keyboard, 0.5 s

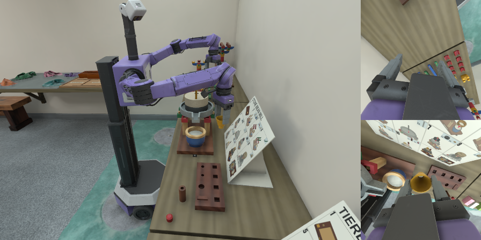R 173 419 776, 0 100 0, 40 0 -91, 53. L 213 351 1343, 0 100 0, -66 0 75, 94. Base. Camera 1434, -2 47 88, 100 4 0

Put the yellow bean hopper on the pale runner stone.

R> a7 r46 w107 x5
